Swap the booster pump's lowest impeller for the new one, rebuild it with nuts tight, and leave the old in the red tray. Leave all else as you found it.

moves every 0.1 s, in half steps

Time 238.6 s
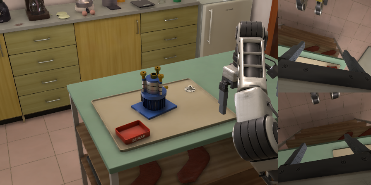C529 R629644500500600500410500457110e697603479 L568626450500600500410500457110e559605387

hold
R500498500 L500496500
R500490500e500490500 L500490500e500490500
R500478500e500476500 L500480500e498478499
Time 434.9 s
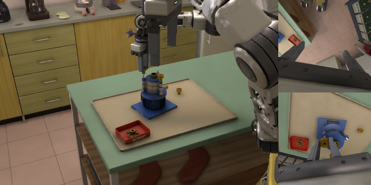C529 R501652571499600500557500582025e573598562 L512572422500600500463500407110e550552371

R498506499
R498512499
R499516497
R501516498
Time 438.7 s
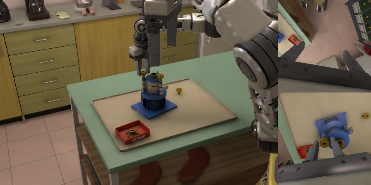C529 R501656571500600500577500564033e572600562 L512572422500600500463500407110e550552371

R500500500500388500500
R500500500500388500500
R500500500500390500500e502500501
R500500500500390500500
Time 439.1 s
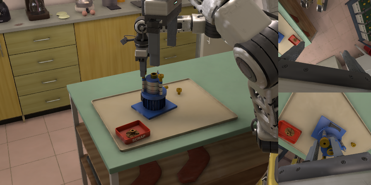C529 R501656571500600500506500600033e572601562 L512572422500600500463500407110e550552371

R498498499500388500500
R500500500500388500500
R500500500500388500500
R500502500500388500500
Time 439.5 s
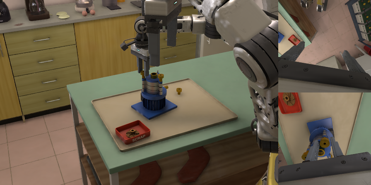C529 R501656571500600500431500572033e573602563 L512572422500600500463500407110e550552371

R500500500500390500500
R500500500500390500500
R500500500500388500500
R500500500500388500500e500500500
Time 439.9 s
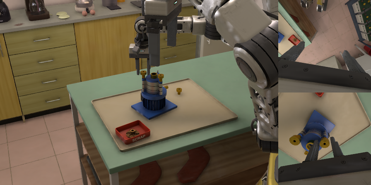C529 R501656571500600500400500499033e573603563 L512572422500600500463500407110e550552371

R500500500500388500500
R500500500500388500500
R500500500500388500500
R499500502500390500500
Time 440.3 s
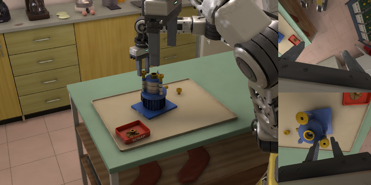C529 R501656571499600500433500426033e573604563 L512572422500600500463500407110e550552371

R500500500501396498500
R500500500501428498500
R500500500500472500487
R500500500500534500500
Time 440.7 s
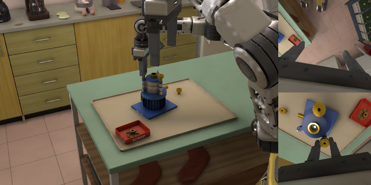C529 R501656571500600500465500406025e572604563 L512572422500600500463500407110e550552371

R501502498500586500500e503490499
R501502498500610500500
R501502498500612500500
R500500500500612500492
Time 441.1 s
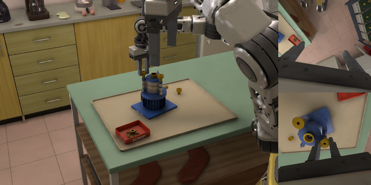C529 R501656571500600500409500458024e573603563 L512572422500600500463500407110e550552371

R500500500500614500504
R500500500500614500500
R500500500500612500500
R500500500500612500500
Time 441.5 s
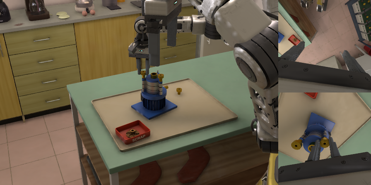C529 R501656571500600500408500538024e572603563 L512572422500600500463500407110e550552371

R500500500500614500500
R500500500500614500500
R500500500500612500500
R500500500500612500500e501490498
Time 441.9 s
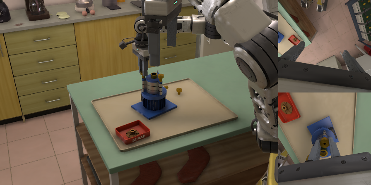C529 R501656571500600500457500590024e572602563 L512572422500600500463500407110e550552371

R500500500500614500500
R500500500500614500500
R500500500500612500500
R500500500500612500500
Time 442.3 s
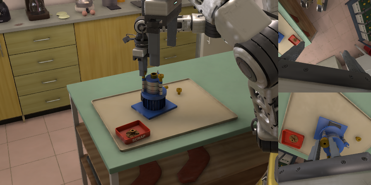C529 R501656571500600500547500588024e572601562 L512572422500600500463500407110e550552371

R500500500500614500500
R500500500500614500500
R500500500500612500500
R500500500500612500500e497488496
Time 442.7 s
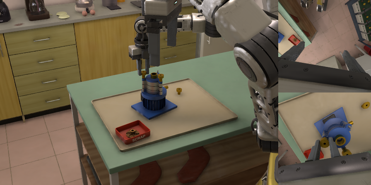C529 R501657571500600500597500525024e572600562 L512572422500600500463500407110e550552371

R500500500500614500500
R500500500500614500500
R500500500500612500500
R500500500500612500500
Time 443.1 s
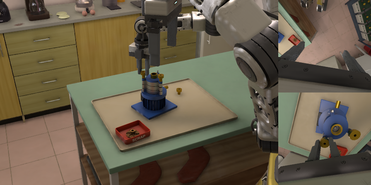C529 R501657571500600500589500454024e572598562 L512572422500600500463500407110e550552371

R500500500500614500500
R498500499500614500500
R498500499500606500500
R500500500500566500500
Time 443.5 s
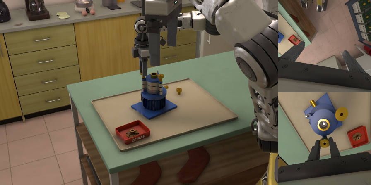C529 R501657571500600500528500404024e572597561 L513572422500600500463500407110e550552371

R500500500500524500500
R500500500500504500500
hold
R498500499500492500510
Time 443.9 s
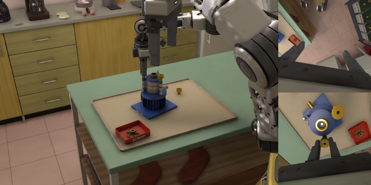C529 R501657571500600500518500402026e572597561 L512572422500600500463500407110e550552371

R498500499500454500509
R500500500500414500500
R502500501500394500500
R502500501500388500500
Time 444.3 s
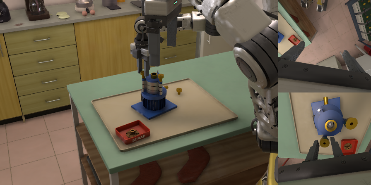C529 R501657571500600500564500423033e572598562 L512572422500600500463500407110e550552371

R500500500500388500500
R500500500500388500500e500500500
R500500500500388500500
R500500500502388501500
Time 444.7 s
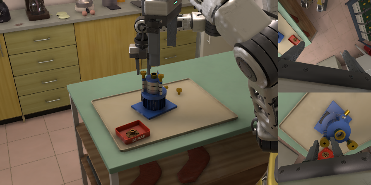C529 R501656571500600500600500495033e572599562 L512572422500600500463500407110e550552371

R500502500502388501500
R500500500500388500500
R500500500500388500500
R500500500500388500500
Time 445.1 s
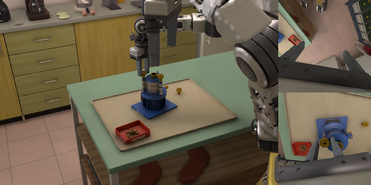C529 R501657571500600500564500577033e573600563 L512572422500600500463500407110e550552371

R500500500500388500500
R500500500500388500500
R499500502500388500500
R499500502500388500500
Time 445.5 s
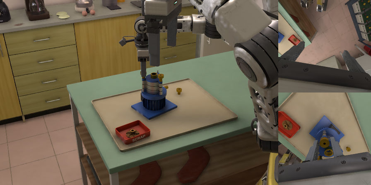C529 R501657571500600500486500599033e573602563 L512572422500600500463500407110e550552371

R500500500500388500500
R501500498500388500500e503494499
R500500500500388500500
R500500500500388500500
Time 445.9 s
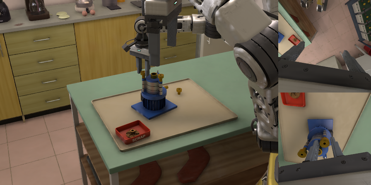C529 R501656571500600500418500557033e573602563 L512572422500600500463500407110e550552371

R500500500500388500500
R500500500500388500500
R500500500500390500500
R500500500500390500500
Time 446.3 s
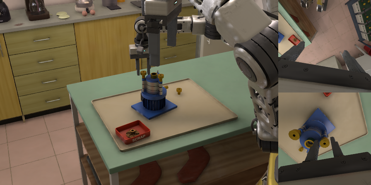C529 R501657571500600500401500489033e572603563 L512572422500600500463500407110e550552371

R500500500500388500500
R500500500500388500500
R500500500500388500500
R500500500500394500500
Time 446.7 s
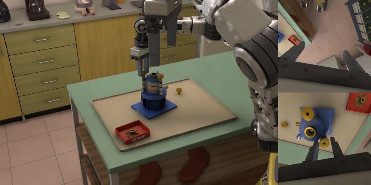C529 R501656571500600500440500420033e573604563 L512572422500600500463500407110e550552371

R502500501500428500500
R500500500500474500487
R500500500500534500500
R500500500500584500500
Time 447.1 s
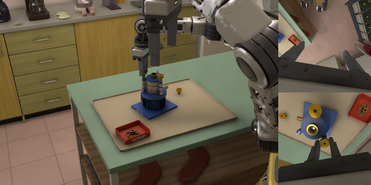C529 R501656571500600500458500409026e573604563 L512572422500600500463500407110e550552371

R500500500500608500500e498492499
R500500500500614500500
R500500500500614500490
R500500500500614500500
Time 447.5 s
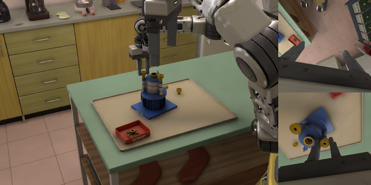C529 R501657571500600500405500468025e573603563 L512572422500600500463500407110e550552371

R500500500500614500500
R500500500500612500500
R500500500500612500500
R500502500500614500500e501492498
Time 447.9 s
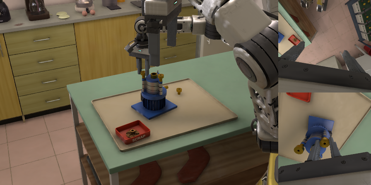C529 R501657571500600500418500557025e573603563 L512572422500600500463500407110e550552371

R500500500500614500500
R500500500500612500500
R500500500500612500500
R500500500500614500500
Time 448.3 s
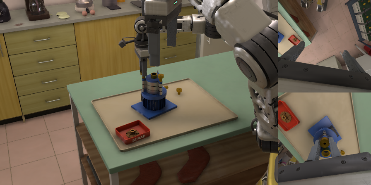C529 R501657571500600500487500599025e573602563 L512572422500600500463500407110e550552371

R500502500500614500500
R500502500500612500500
R500500500500612500500
R500500500500614500500e504490497
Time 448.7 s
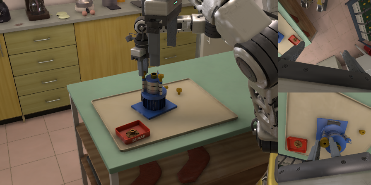C529 R501657571500600500564500577025e572601562 L512572422500600500463500407110e550552371

R500500500500614500500
R500500500500612500500
R500500500500612500500
R500500500500614500500
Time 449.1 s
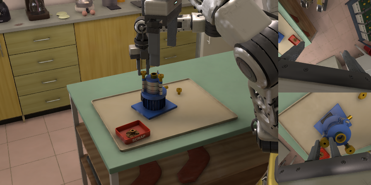C529 R501657571500600500600500504025e572600562 L512572422500600500463500407110e550552371

R500500500500614500500
R500500500500612500500
R500500500500612500500e502488496
R500500500500614500500
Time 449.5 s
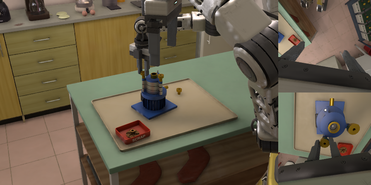C529 R501657571500600500571500429025e572598562 L512572422500600500463500407110e550552371

R500500500500614500500
R500500500500606500500
R500500500500566500500
R500500500500524500500
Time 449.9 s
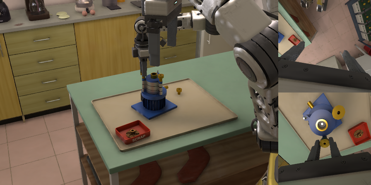C529 R501657571500600500518500402025e572597561 L512572422500600500463500407110e550552371

hold
hold
R500500500500454500510
R500500500500408500508
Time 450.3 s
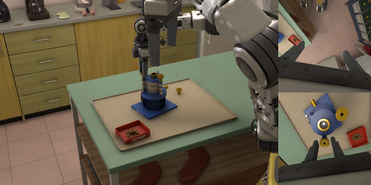C529 R501657571500600500539500408035e572597561 L512572422500600500463500407110e550552371

R500500500500390500500
R499500502502390501500
R500500500500388500500
R500500500500388500500
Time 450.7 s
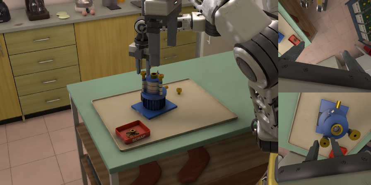C529 R501657571500600500594500465033e572599562 L512572422500600500463500407110e550552371

R500500500500388500500
R500500500500388500500
R500500500500388500500
R500500500500388500500e503496499
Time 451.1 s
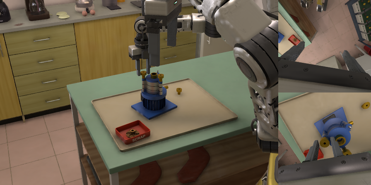C529 R501657571500600500589500545033e572600562 L512572422500600500463500407110e550552371

R500502500500388500500
R500500500500388500500
R500500500500388500500
R500500500500388500500
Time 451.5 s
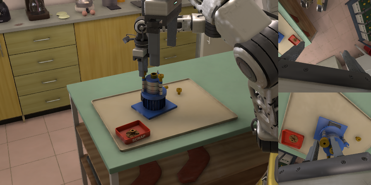C529 R501657571500600500537500593033e572601562 L512572422500600500463500407110e550552371

R500500500500388500500
R500500500500388500500
R500500500500388500500
R500500500500388500500
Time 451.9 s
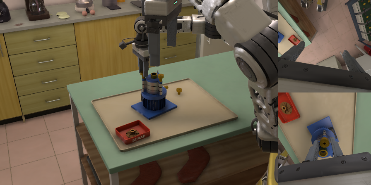C529 R501657571500600500448500586033e572602563 L512572422500600500463500407110e550552371

R500500500500388500500
R500500500500388500500
R500500500500388500500
R500500500500388500500
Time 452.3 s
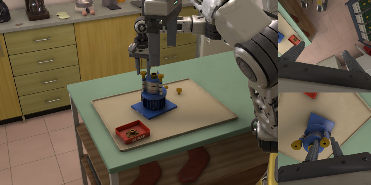C529 R501657571500600500402500520033e573603563 L512572422500600500463500407110e550552371

R500500500500388500500
R500500500500388500500
R500500500500388500500e500496500
R500500500500388500500
